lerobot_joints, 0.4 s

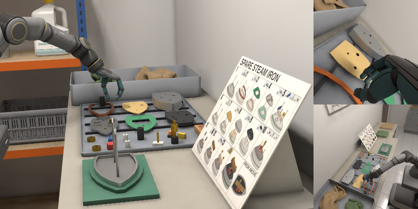R joints -32 44 14 71 -51 49 76, 542 332 65, 0 0 -100, 99 -11 0, 20, tips 12 23 104, 18 56 105, 3 56 105. Torso joints 464. Base. Camera 454 -1470 467, 14 96 -24, 99 -15 -4
{"j1.pos": -32.4, "j2.pos": 44.1, "j3.pos": 14.1, "j4.pos": 71.3, "j5.pos": -50.6, "j6.pos": 49.2, "j7.pos": 75.9, "grip.pos": 25, "thumb_x.pos": 12.3, "thumb_y.pos": 22.9, "thumb_z.pos": 104.3, "index_x.pos": 17.9, "index_y.pos": 56.1, "index_z.pos": 105.3, "middle_x.pos": 3.5, "middle_y.pos": 55.8, "middle_z.pos": 105.4, "t1.pos": 464.0, "forward.pos": 0.0, "left.pos": 0.0, "turn_left.pos": 0.0}

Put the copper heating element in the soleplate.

{"j1.pos": -32.8, "j2.pos": 44.8, "j3.pos": 13.6, "j4.pos": 71.8, "j5.pos": -51.1, "j6.pos": 48.3, "j7.pos": 76.9, "grip.pos": 26, "thumb_x.pos": 12.4, "thumb_y.pos": 22.6, "thumb_z.pos": 104.3, "index_x.pos": 18.1, "index_y.pos": 55.8, "index_z.pos": 105.7, "middle_x.pos": 3.5, "middle_y.pos": 55.9, "middle_z.pos": 105.3, "t1.pos": 463.9, "forward.pos": 0.1, "left.pos": 0.0, "turn_left.pos": 0.0}
